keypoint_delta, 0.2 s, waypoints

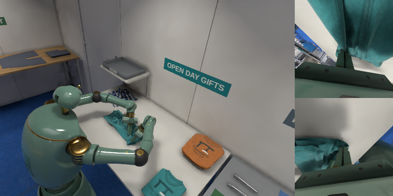R -54 952 847, -55 84 -5, -29 -24 -93, 2. L -85 952 911, -1 75 -67, 91 28 31, 2. Base. Camera 997, 3 56 83, 100 -5 0

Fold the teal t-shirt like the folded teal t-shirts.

R505506506496497490500498499 L500500500496499498504501501 B500500500
